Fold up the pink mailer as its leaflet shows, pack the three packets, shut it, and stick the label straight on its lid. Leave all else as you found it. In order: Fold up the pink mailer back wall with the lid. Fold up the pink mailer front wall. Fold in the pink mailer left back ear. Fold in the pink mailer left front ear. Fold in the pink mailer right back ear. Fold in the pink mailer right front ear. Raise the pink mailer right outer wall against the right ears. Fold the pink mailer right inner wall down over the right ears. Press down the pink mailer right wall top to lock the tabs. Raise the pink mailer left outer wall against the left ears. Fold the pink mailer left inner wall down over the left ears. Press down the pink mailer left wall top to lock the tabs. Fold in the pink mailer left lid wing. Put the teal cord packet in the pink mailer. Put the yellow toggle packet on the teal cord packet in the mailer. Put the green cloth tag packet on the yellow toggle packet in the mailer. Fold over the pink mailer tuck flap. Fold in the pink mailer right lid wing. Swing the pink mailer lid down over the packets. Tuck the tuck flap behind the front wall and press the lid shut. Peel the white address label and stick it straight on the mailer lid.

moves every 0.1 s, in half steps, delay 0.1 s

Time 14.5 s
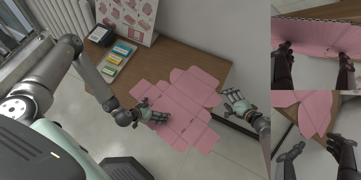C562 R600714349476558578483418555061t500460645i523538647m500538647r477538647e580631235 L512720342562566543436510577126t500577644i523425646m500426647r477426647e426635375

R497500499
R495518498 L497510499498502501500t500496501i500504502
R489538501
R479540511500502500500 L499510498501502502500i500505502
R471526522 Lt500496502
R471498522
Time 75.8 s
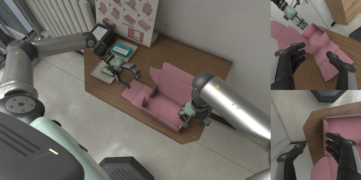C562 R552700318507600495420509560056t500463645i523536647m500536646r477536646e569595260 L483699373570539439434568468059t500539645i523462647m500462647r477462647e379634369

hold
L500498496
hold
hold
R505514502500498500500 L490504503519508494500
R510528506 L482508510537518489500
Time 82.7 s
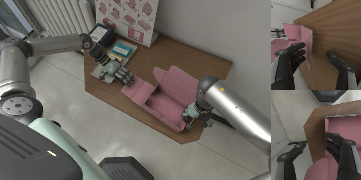C562 R555704318505600495419507559055t500463645i523535647m500535646r477536647e571599259 L475713379564561453450579536060t500539645i523462647m500462647r477462647e376630369

Ri500504501
Rm500504501
Rt500496500i500507501m500508501r500504500 L509500491
Rt500492500i500512500m500513500r500508500 L522502481499500498500
Rt500489500i500516500m500517500r500512500 L532502476498500496500
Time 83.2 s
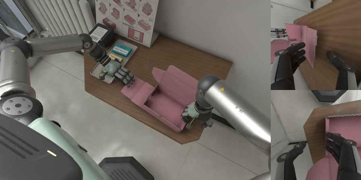C562 R555704318505600496419507559060t500461645i523539647m500539646r477539647e571599259 L476713378564561453451579536060t500539645i523462647m500462647r477462647e377631369

Rt500488500i500518499m500519499r500514499 L536502474498500496500
R498502496i500515499m500516499 L530500475498500496500e511506503
R489478506t500495500i500502500m500501500r500503500 Le506500503
R472470520503500501500i500495501m500494501r500498501
R456482535507500508500i500493501m500492501e483496523 L496498497
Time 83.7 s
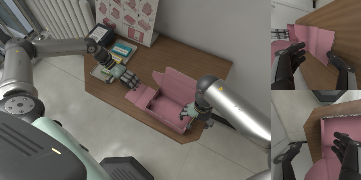C562 R554703319506600495420508559090t500449645i523556646m500557646r477553646e569598260 L482714374565559453452581535060t500540645i523462647m500462647r477462647e378632369

R456514540508500511500r500498500
R471550531507500508500
R484574518
R492582511
R496570505
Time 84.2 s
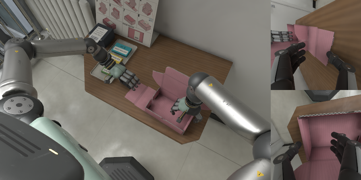C562 R545711327500600499419501559084t500449645i523551647m500550647r477550647e566604266 L482714374565559453452581535060t500540645i523462647m500462647r477462647e378632369

R497550499
R499526498
hold
Rt500499500i500499500m500499500r500499500
Rt500502500i500497500m500497500r500498500
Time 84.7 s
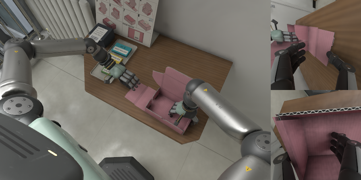C562 R545722329500600500419499559084t500449645i523550646m500550646r477550646e565612268 L482714374565559453452581535060t500540645i523462647m500462647r477462647e378632369

Rt500500499i500500501m500500501r500501500
R502508495m500501500r500501500 L496500502499500498500
R502510495 L489504506496500497500
L493506504
L503504496499498498500
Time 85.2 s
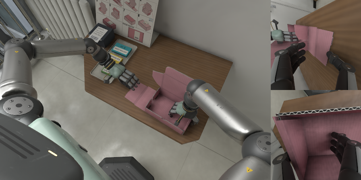C562 R545722329499600501419498559084t500449644i523550646m500550646r477550646e565612267 L481715375566557452453582534059t500539645i523462647m500462647r477462647e378632369

L512500489
Rt500500501m500500501 L516500487500500500500t500502500
Rr500500501 L513500491t500503500
hold
hold
